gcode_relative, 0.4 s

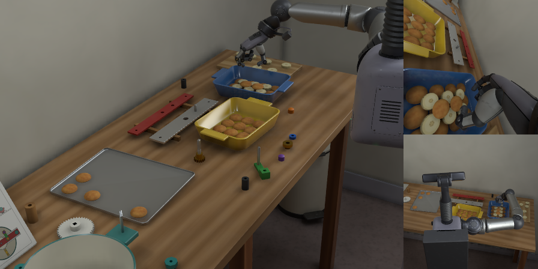R 468 -404 92, 0 0 -100, 91 41 0, 24, tips 14 14 91, 13 65 91, 6 36 62, -8 34 55. Base. Camera 89 1276 822, 27 -83 -49, -95 -30 -3

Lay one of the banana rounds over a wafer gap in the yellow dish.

G91 G1 X0.1 Y-0.1 Z0.0
M100 (base) -26.2 -99.9 0.0
